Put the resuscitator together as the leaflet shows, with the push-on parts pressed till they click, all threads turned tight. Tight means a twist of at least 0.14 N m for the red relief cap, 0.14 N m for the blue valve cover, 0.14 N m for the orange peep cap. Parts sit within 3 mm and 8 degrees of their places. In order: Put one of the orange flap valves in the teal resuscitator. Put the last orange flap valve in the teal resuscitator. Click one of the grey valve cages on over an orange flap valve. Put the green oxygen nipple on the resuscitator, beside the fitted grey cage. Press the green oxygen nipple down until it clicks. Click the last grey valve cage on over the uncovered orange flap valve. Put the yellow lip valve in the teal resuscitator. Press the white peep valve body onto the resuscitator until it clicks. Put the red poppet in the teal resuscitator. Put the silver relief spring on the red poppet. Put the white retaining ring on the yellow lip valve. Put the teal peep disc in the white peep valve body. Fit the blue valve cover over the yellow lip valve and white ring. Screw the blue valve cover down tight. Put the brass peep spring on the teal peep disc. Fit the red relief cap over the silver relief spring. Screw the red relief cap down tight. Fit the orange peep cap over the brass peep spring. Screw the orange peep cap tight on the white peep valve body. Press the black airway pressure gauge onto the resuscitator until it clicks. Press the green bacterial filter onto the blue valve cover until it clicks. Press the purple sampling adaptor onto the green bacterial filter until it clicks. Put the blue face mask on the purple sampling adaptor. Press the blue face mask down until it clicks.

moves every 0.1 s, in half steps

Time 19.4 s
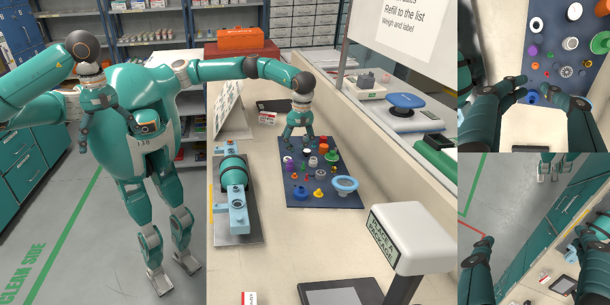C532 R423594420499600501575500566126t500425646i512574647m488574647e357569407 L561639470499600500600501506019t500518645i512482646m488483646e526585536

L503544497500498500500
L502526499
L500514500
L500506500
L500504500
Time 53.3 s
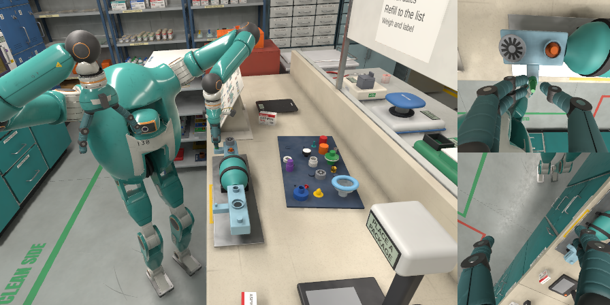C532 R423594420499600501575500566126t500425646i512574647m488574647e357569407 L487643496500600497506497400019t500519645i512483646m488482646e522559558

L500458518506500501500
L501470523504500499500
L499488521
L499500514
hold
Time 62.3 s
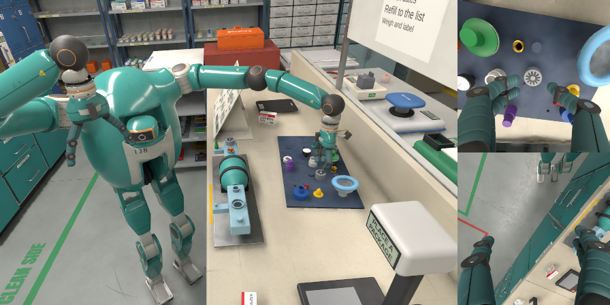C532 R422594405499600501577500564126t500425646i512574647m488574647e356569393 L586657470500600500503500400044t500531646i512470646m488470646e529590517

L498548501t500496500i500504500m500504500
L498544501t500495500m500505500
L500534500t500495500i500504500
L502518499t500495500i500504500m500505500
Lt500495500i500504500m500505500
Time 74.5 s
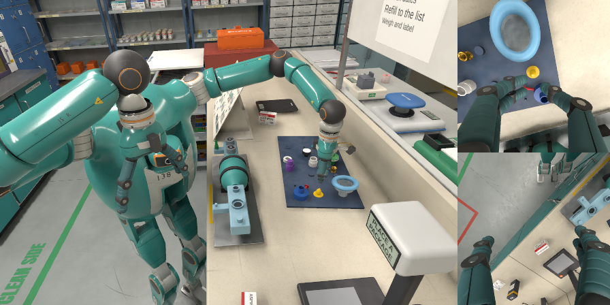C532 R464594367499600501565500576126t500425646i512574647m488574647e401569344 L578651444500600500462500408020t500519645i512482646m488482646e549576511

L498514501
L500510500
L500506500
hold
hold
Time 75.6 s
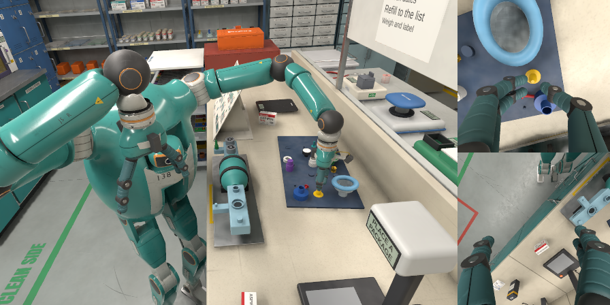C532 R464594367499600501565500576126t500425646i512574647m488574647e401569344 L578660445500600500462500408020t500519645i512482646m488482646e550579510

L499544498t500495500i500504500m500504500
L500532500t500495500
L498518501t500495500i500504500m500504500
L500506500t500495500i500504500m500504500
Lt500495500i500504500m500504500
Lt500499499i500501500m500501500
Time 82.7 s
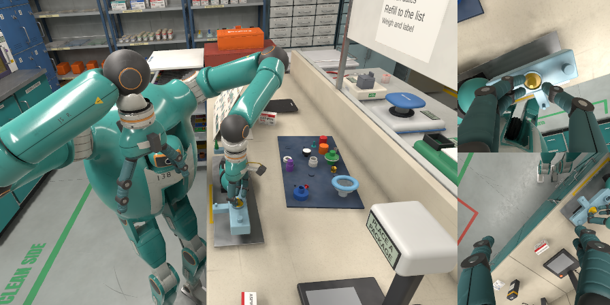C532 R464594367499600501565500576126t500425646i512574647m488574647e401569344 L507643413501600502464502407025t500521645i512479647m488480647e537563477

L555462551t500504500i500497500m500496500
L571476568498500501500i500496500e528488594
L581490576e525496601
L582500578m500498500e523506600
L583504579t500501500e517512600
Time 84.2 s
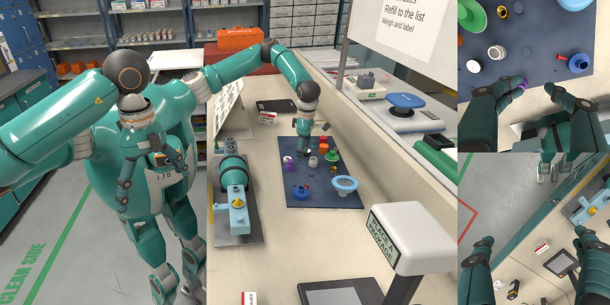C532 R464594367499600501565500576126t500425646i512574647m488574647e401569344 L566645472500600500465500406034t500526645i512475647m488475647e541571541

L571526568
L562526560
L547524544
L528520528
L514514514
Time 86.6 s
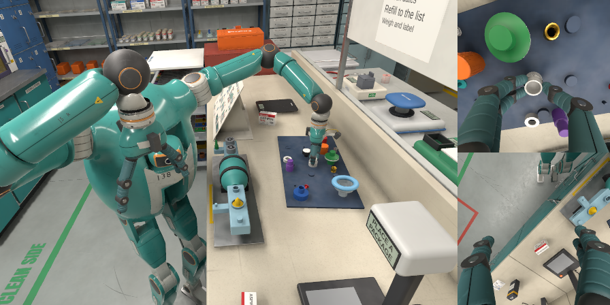C532 R464594367499600501565500576126t500425646i512574647m488574647e401569344 L584664490500600500465500406021t500520646i512483647m488483647e541577544

Lt500483493i500512495m500512495
hold
Lm500513496
L499498498m500513495
L499484498
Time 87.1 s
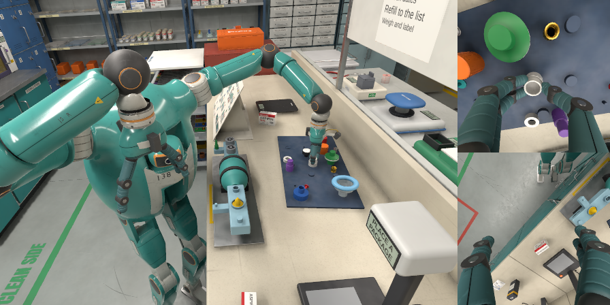C532 R464594367499600501565500576126t500425646i512574647m488574647e401569344 L583664490500600500465500406019t500519645i512483647m488483647e541577544

L494470492
L475460469
L453458443e503482482
L438460424e506476472
L431464419
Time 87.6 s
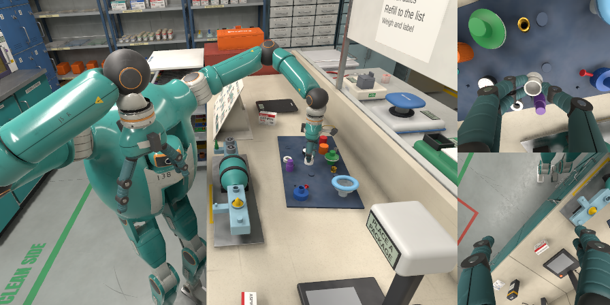C532 R464594367499600501565500576126t500425646i512574647m488574647e401569344 L575654479501600500465500406019t500519645i512483647m488483647e541573542

L430466418
L432468416
L429470416
L429472416
L429474416e507478427
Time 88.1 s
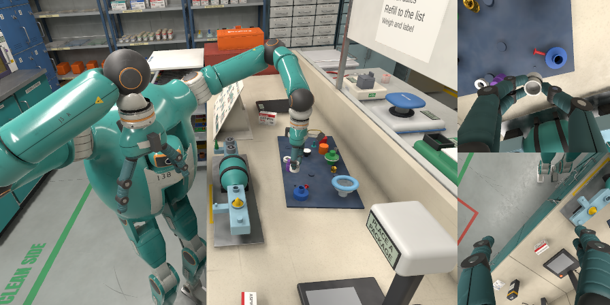C532 R464594367499600501565500576126t500425646i512574647m488574647e401569344 L556646456500600500465500406019t500519645i512483647m488483647e545569527

L430474415
L429474413
L429478416
L430476415
L429476416e485480409
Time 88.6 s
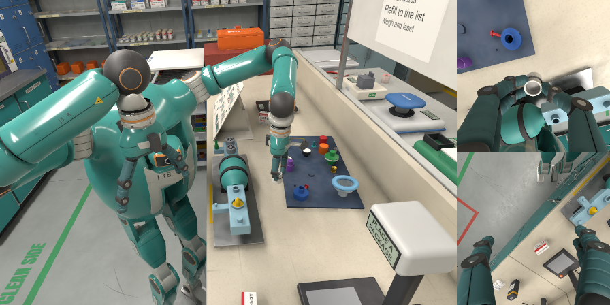C532 R464594367499600501565500576126t500425646i512574647m488574647e401568344 L537639433500600500465500406019t500519645i512483647m488483647e545565505

L428478415e478480407
L428480415e472486406
L429480413e468490407
L430484415
L434490422
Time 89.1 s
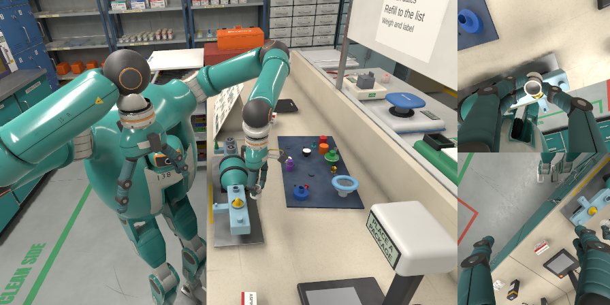C532 R464594367499600501565500576126t500425646i512574647m488574647e401569344 L518634410500600500465500406019t500519645i512483647m488483647e538561480

L444490432
L458496449
L471502467
L484506480
L491506489
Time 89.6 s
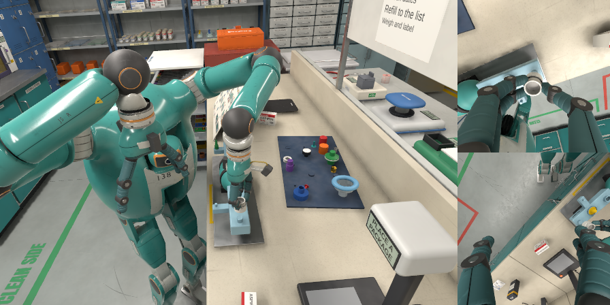C532 R464594367499600501565500576126t500425646i512574647m488574647e401569344 L508633397500600500465500406019t500519645i512483647m488483647e531562467

L497506497
hold
hold
hold
hold
L500508500503498497500
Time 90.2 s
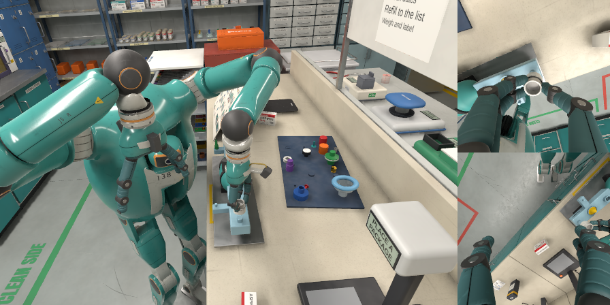C532 R464594367499600501565500576126t500425646i512574647m488574647e401569344 L508634397500600500465500406019t500519645i512483647m488483647e531563466

L500514500506498498500
L499522498507500496500
L500524500505500496500
L498524501503500497500
L500520500
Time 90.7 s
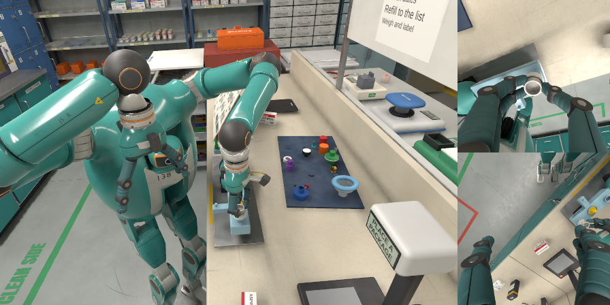C532 R464594367499600501565500576126t500425646i512574647m488574647e401569344 L507640397502600505466505406019t500519645i512483647m488483647e530565463

L500518500
L500516500
L500514500
L500514500
hold
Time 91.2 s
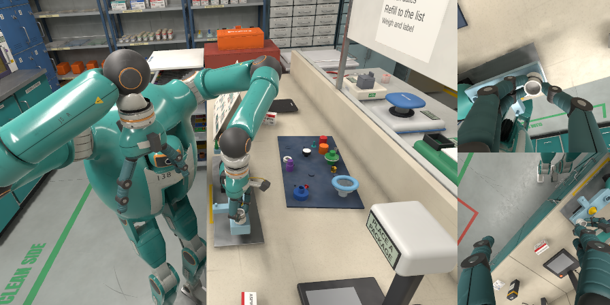C532 R464594367499600501565500576126t500425646i512574647m488574647e401569344 L508643397502600505466505406019t500519645i512483647m488483647e530567462

hold
hold
L500500500t500481492i500516494m500516494
L500506500t500471485i500524489m500524489
L500512500t500467481i500527487m500528487
L500514500t500467481i500528486m500528486
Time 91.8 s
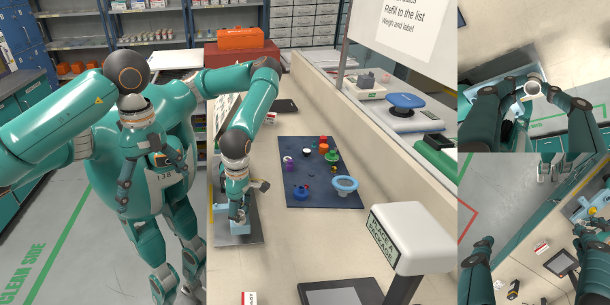C532 R464594367499600501565500576126t500425646i512574647m488574647e401569344 L508644397502600505466505406018t500517644i512483647m488482647e530568462

L500518500
L500522500
L501526502
L500530503
L503530503503500500500
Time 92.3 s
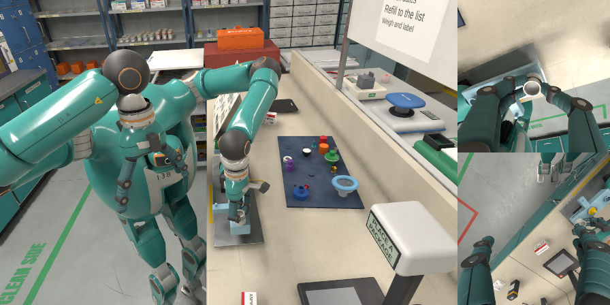C532 R464594367499600501565500576126t500425646i512574647m488574647e401569344 L508645397503600505466505406017t500517643i512482646m488482646e530568462

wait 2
L501530504
hold
L501528504
L501514504
L501502504
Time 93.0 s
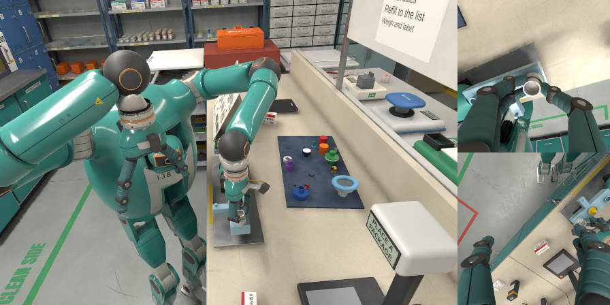C532 R464595367499600501565500576126t500425646i512574647m488574647e401569344 L507645397503600506466507406017t500517643i512482646m488482646e530568461

L501498504
hold
hold
hold
L501500504t500476488i500522491m500522491
L501502504500498500500t500491497i500508498m500508498
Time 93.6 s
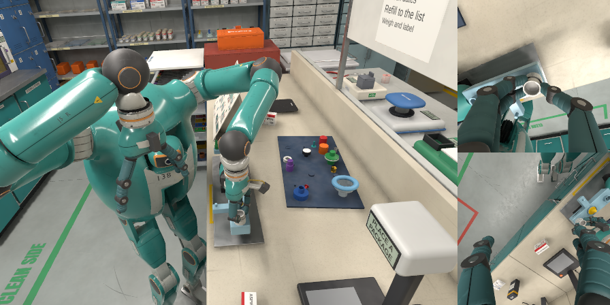C532 R464594367499600500565500576126t500425646i512574647m488574647e401568344 L507645397503600505466506406017t500517643i512482646m488482646e530568462

Lt500501500i500499500m500499500
Lt500502500i500498500m500498500
Lt500502500i500496500m500496500
Lt500502500i500495500m500496500
hold
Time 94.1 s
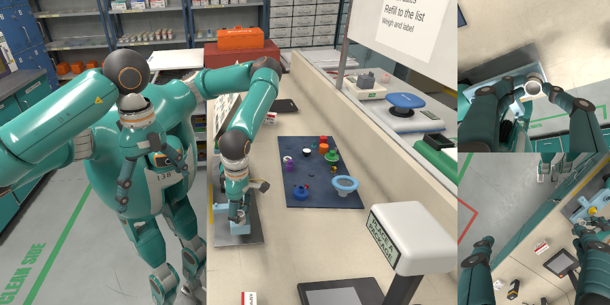C532 R464594367499600501565500576126t500425646i512574647m488574647e401569344 L508645397503600505466506406024t500521644i512480647m488479647e530568462

Li500498500
L500500500t500501499
L500486500498500501500
L505472503497502503500
L523460525495510504500i500499500m500499500
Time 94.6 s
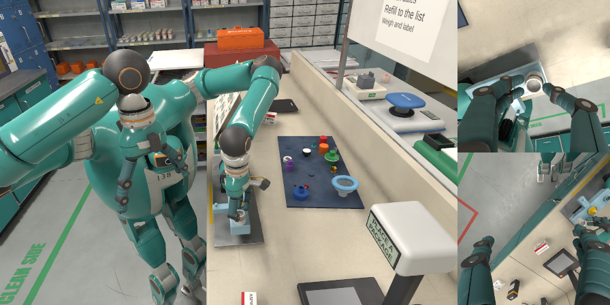C532 R464594367499600501565500576126t500425646i512574647m488574647e401569344 L508642397502600504466505406028t500523643i512477647m488477647e531567463

L545460549495518504500t500501501
L563472570495524504500t500502502m500499500
L571488581498530504500t500502502i500499500m500499500
L576498583498532504500t500502501e541502598
L574502581500532503500e532502596
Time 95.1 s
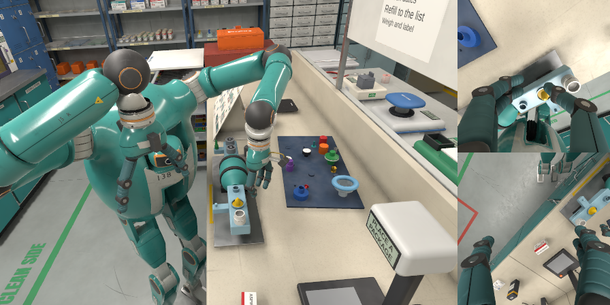C532 R464594367499600501565500576126t500425646i512574647m488574647e401569344 L522636413500600501448500415032t500525645i512476647m488476647e542565486

L574504584500532500500
L574506584502532499500
L576508583502532499500
L576510583501532502500
L576510583501532502500
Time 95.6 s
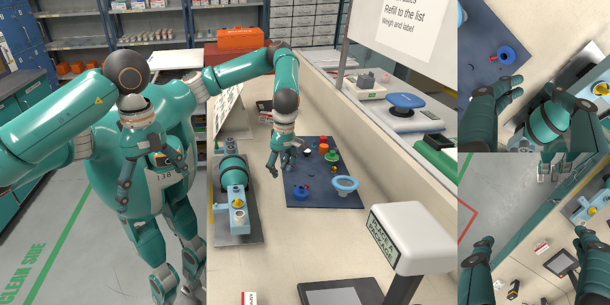C532 R464594367499600501565500576126t500425646i512574647m488574647e401569344 L543637438500600500423500436033t500525645i512476647m488476647e547568512

L574512581500532500500e496510581
L573512583500532500500e492510576
L573512583500532500500e490510570
L576518583500532500500e489512563
L574516581500532500500
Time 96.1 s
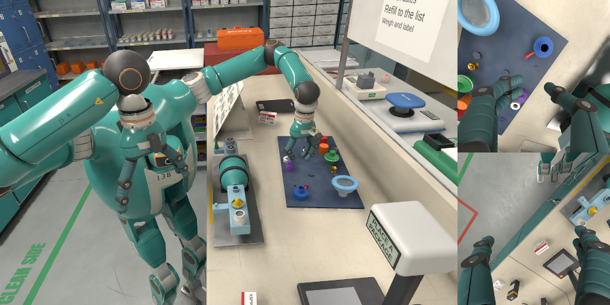C532 R464594367499600501565500576126t500425646i512574647m488574647e401569344 L563641461499600500408500461033t500525645i512476647m488476647e544571532

L576518583502532499500
L571520581502532499500
L569524578500530500500
L563526570500528500500
L546526550500520500500
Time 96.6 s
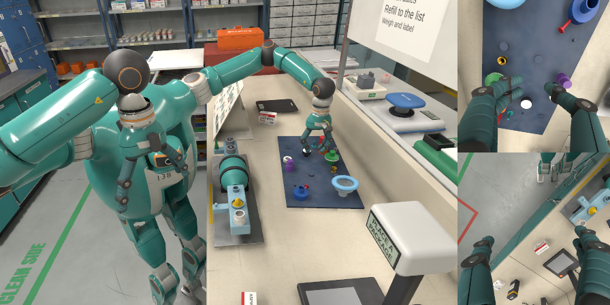C532 R464594367499600501565500576126t500425646i512574647m488574647e401569344 L582647482500600500401500488033t500525645i512476647m488476647e541575543

L528522528500512500500
L512512511
L503504503502502499500
hold
hold
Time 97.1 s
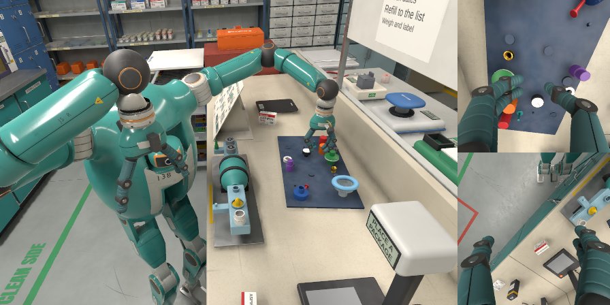C532 R464594367499600501565500576126t500425646i512574647m488574647e401569344 L585650486500600501400500493033t500525645i512476647m488476647e541576544

L500500500
B501497500
B502491500
B504483500
B506477501
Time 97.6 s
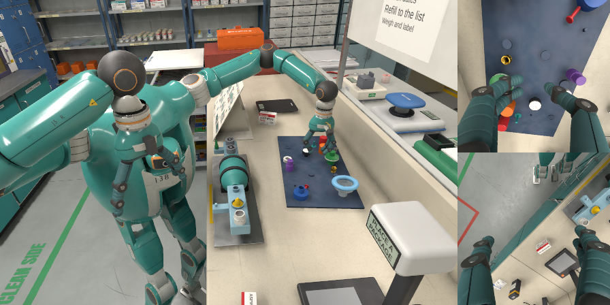C532 R462594363499600500565500576126t500425646i512574647m488574647e400569341 L583650482500600501400500493033t500525645i512476647m488476647e539576541

B508472501
B509469501
B509467501
B510466501
B510466501
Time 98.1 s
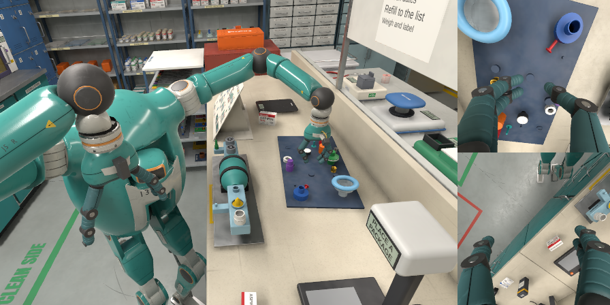C532 R456594348499600501564500576126t500425646i512574647m488574647e393569325 L576650468500600501400500493033t500525645i512476647m488476647e532576525

B509467500
B508470500
B507475501
B505481501
B503487500
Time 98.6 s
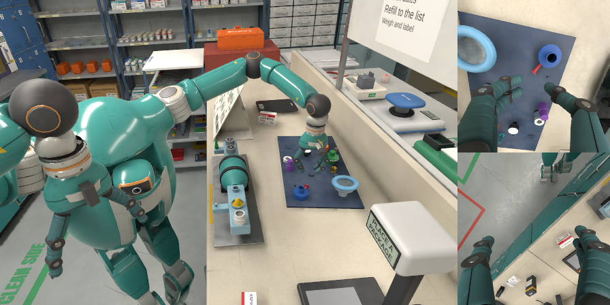C532 R449594333499600501564500577126t500425646i512574647m488574647e386569311 L569649454500600501400500493033t500525645i512476647m488476647e525576512

hold
hold
hold
hold
hold
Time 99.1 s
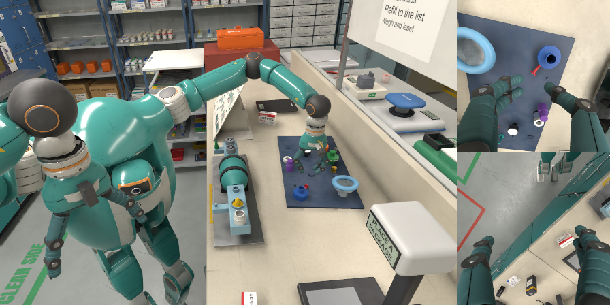C532 R449594334499600501564500577126t500425646i512574647m488574647e386569310 L569650454500600501400500493033t500525645i512476647m488476647e525576511

hold
hold
hold
L499500498
L495498497498500501500
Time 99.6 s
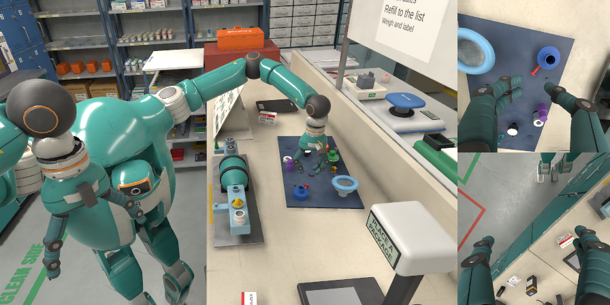C532 R449594333499600501564500577126t500425646i512574647m488574647e386569310 L569650453500600501400500493033t500525645i512476647m488476647e525576511

hold
hold
L499500498
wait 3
Lt500503502i500497501m500497501
Lt500515504i500486503m500486503
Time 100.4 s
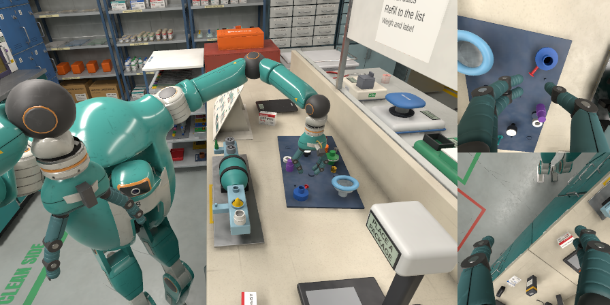C532 R449594333499600501564500577126t500425646i512574647m488574647e386569310 L568649453500600500400500493037t500528646i512474647m488474647e524576511

Lt500528504i500468503m500468503
Lt500539501i500458500m500458500
Lt500535497i500464497m500465497
Li500479496
Lt500510496i500492497
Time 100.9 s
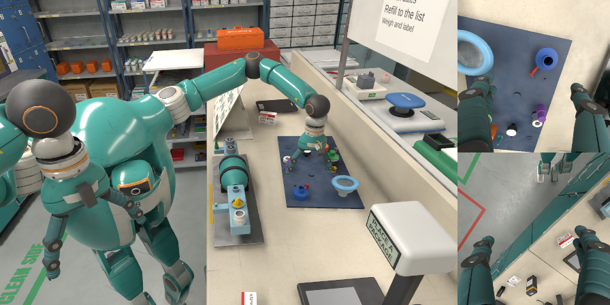C532 R449594333499600501564500577126t500425646i512574647m488574647e386569310 L568649453500600500400500493126t500571647i512428648m488429648e525576511

hold
Lt500502499
Lt500493500i500508500m500507500
Lt500487500i500512500m500511499
Li500511500m500510499
